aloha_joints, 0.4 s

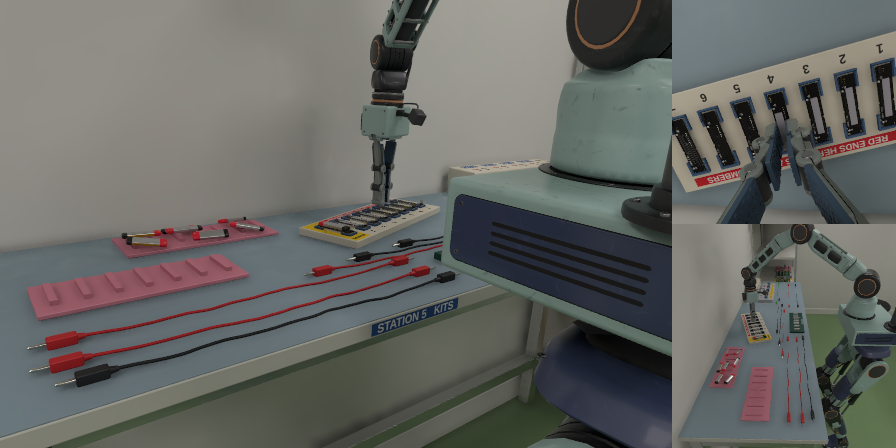R joints 21 53 1 78 0 49 -39, 589 -205 57, 0 0 -100, -32 95 0, 8. Torso joints 399. Base. Camera -188 500 284, 77 -58 -27, -60 -80 4
[0.359, 0.931, 0.009, 1.356, -0.005, 0.853, -0.676, 0.05, 0.399, 0.000, 0.000, 0.000]

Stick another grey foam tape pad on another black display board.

[0.360, 0.958, 0.009, 1.356, -0.005, 0.826, -0.676, 0.05, 0.399, 0.000, 0.000, 0.000]
